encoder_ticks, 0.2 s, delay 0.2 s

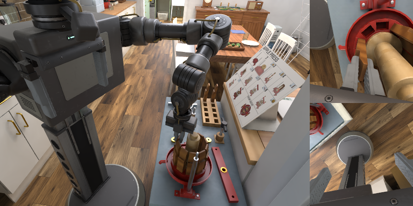R joints 143 31 -89 126 -84 53 -172, 341 -183 1316, 0 0 -100, 0 -100 0, 110. L joints 97 19 -115 118 -67 -4 104, 429 140 943, 0 0 -100, 99 11 0, 11. Torso joints 802. Base. Camera 607 -345 1502, -42 68 -60, 85 53 1
3676,2397,1034,3476,1092,2653,95,110,3156,2261,742,3392,1287,2002,3226,11,802,0,0,2048

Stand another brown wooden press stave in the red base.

3675,2396,1033,3475,1092,2652,93,110,3149,2260,740,3386,1289,1995,3221,0,802,0,0,2048
